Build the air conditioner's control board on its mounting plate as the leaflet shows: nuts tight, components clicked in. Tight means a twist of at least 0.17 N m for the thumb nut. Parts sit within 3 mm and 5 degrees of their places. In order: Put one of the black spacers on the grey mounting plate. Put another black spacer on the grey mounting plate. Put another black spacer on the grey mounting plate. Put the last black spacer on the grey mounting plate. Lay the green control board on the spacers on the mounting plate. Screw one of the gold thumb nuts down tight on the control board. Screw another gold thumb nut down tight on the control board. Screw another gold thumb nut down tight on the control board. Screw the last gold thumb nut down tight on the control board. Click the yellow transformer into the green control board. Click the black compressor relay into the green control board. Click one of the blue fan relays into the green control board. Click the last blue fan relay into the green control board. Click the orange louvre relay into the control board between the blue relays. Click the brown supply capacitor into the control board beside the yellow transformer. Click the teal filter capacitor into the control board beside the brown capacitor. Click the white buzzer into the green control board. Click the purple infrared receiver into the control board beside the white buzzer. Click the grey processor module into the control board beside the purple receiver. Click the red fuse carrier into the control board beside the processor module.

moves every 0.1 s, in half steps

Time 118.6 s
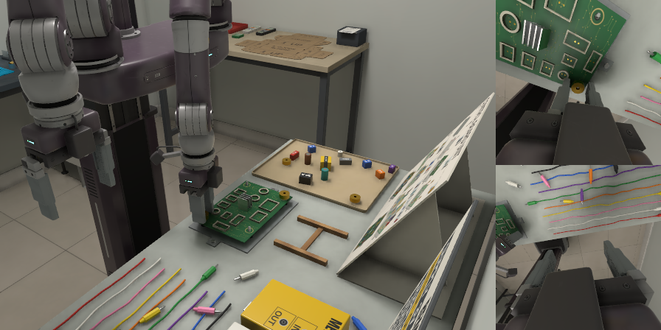C530 R436594389500600500443500418094e429480429 L474645447500600501464501407033e475525477

L500500503498588501500
L498500501498604501500
L498500501500612500500
L498500501499614498500
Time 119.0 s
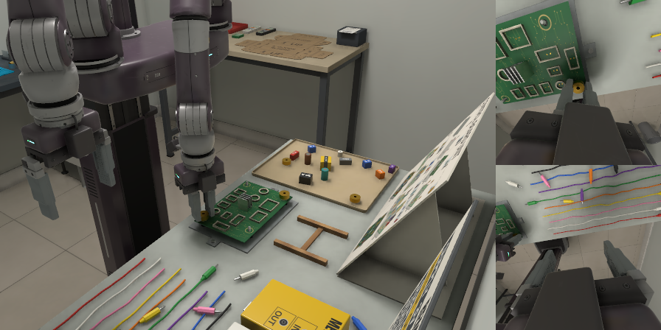C530 R436594389500600500443500418094e429480429 L474645447500600500409500458022e475525477

L498500501499616498500
L498500501500616500500
L498500501500614500500
L500500503500614500500
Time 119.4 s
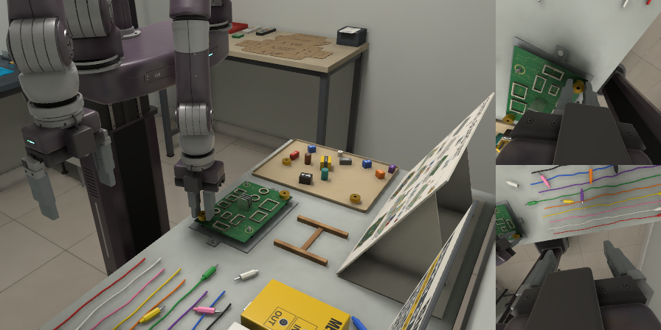C530 R436594389500600500443500418094e429480429 L474645447500600500409500541022e475525477

L500500503500614500500
L500500503500612500500
L500500503500596500500
L498500501500576500500
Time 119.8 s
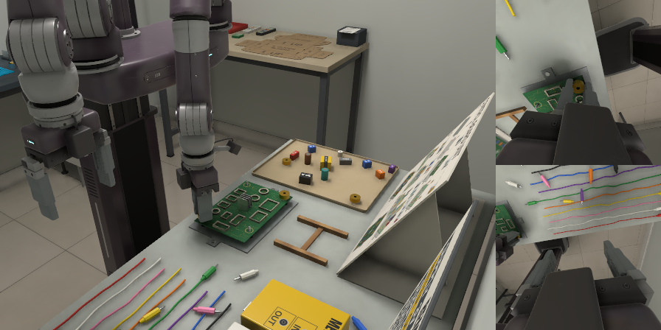C530 R436594389500600500443500418094e429480429 L474645447500600500465500594022e475525477

L498500501500556500500
L498500501498540501500
L500500503498522501500
hold
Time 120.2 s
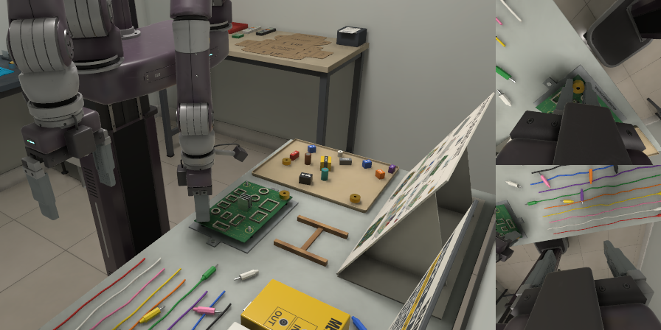C530 R436594389500600500443500418094e429480429 L474645447500600500494500600022e475525477

hold
L500500503499502498500
hold
L500500503500502500500
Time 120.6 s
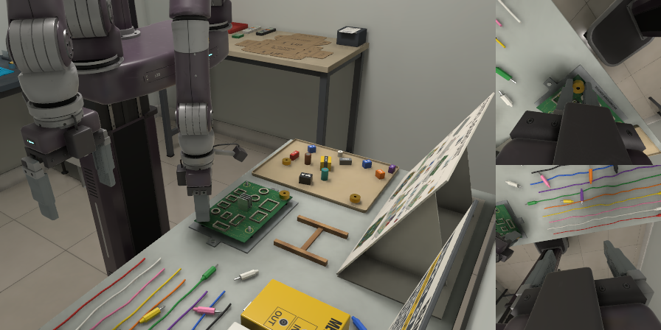C530 R436594389500600500443500418094e429480429 L474645447500600500495500600022e475525477

hold
hold
L500500503500500500513
hold
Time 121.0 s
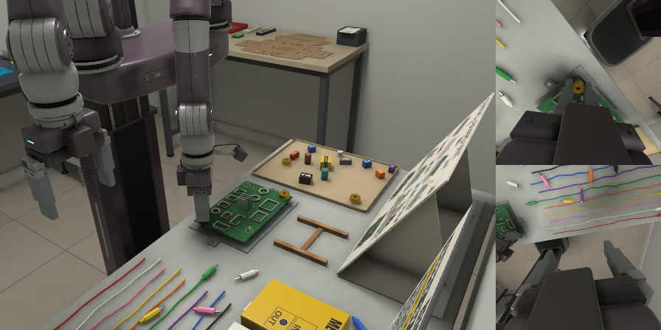C530 R436594389500600500443500418094e429480429 L474645447500600500496500600022e475525477

hold
hold
L498492501500498500500
L501470502500484500500
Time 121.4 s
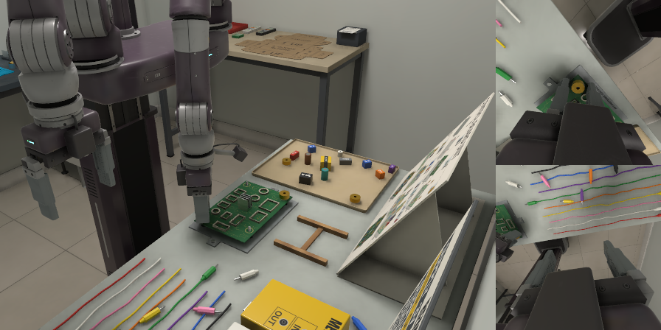C530 R436594389500600500443500418094e429480429 L474645447500600500495500600035e475524477

L508448504500466500500
L543442512500444500500
L583448520500428500500
L612470526500420500500
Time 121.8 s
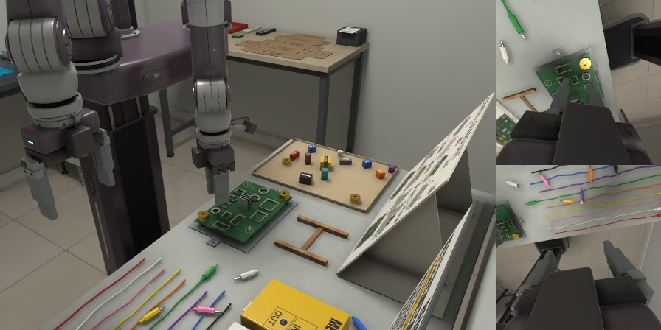C530 R436594389500600500443500418094e429480429 L486633449500600499452500588035e481514480

L624494530500420500500
L627506530500420500500
L627506530502420499500
L627506530502420499500
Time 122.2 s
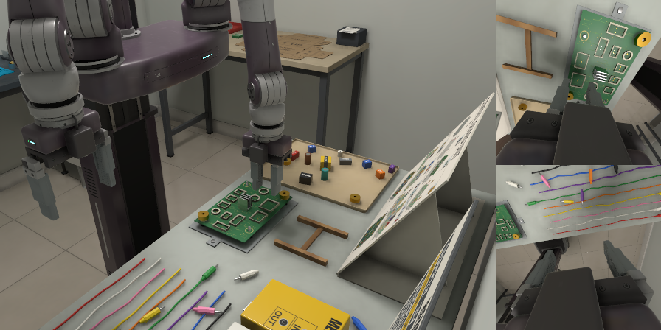C530 R436594389500600500443500418094e429480429 L513634455499600500411500546035e499514484

L628506529502420499500
L630506531502418499500
L630506531500418497500
L628506532500420497500
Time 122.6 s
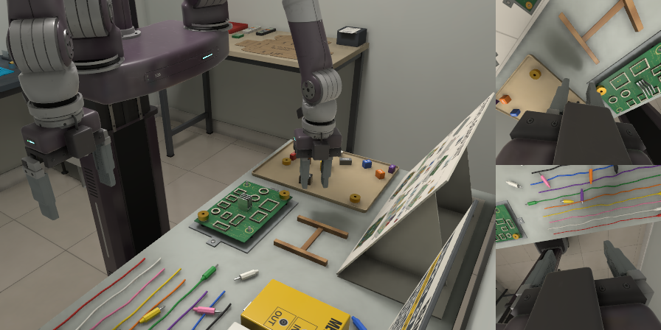C530 R436594389500600500443500418094e429480429 L540636460499600500401499488035e517518490

L624510530499422498500
L606518525499432498500
L581526521502448499500
L552524515502472499500
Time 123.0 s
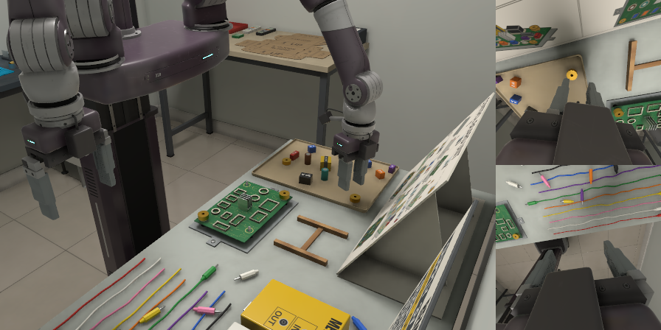C530 R436594389500600500443500418094e429480429 L559639465499600500414499448035e529527496

L531518510
L513510505499498498500
hold
hold
hold
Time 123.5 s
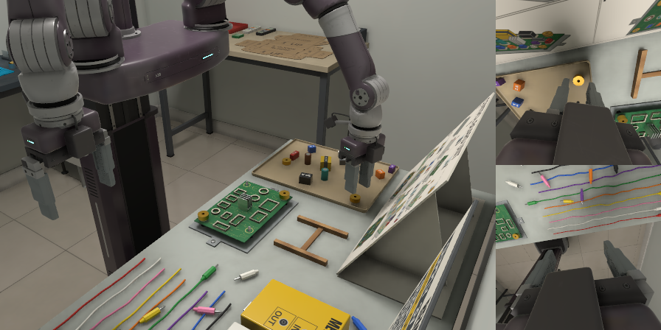C530 R436594389500600500443500418094e429480429 L563642465500600500417500444035e531531497

L500498503
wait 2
L498516504500502500500
Re502502499 L495532503e505524494
L495534503
